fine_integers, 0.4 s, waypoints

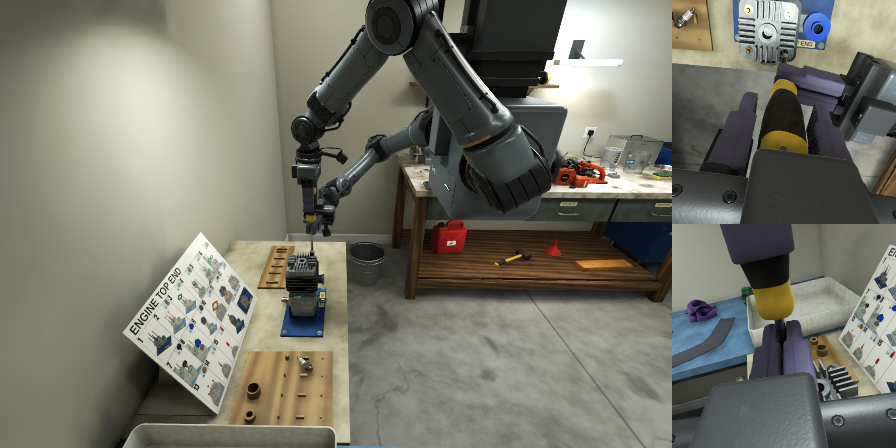R 434 -32 306, 18 98 -1, 98 -18 0, 6. L 434 -30 387, 1 0 -100, -10 -100 0, 44. Base. Camera 354 832 772, 1 -89 -46, -100 -1 0
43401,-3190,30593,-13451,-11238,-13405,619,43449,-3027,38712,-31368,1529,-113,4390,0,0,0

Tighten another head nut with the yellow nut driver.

43387,-3158,30623,-13432,-11201,-13386,401,43434,-3022,38704,-30112,-9034,-27,4390,18,-1,0
